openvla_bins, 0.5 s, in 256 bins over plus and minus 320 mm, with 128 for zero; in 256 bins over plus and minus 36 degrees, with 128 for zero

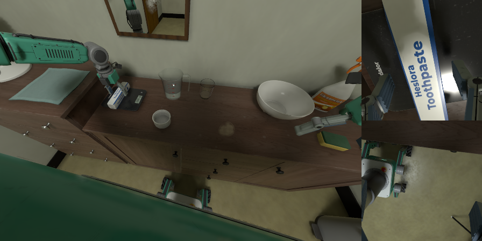R 363 44 299, 0 56 83, 97 21 -14, 116. L -353 -156 680, 0 56 83, 98 14 -10, 75. Base. Head 14 55. Camera 525, 0 -56 -83

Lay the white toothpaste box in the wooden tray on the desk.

128 128 128 128 128 128 255 128 129 130 127 128 128 81 128 128 128 128 128
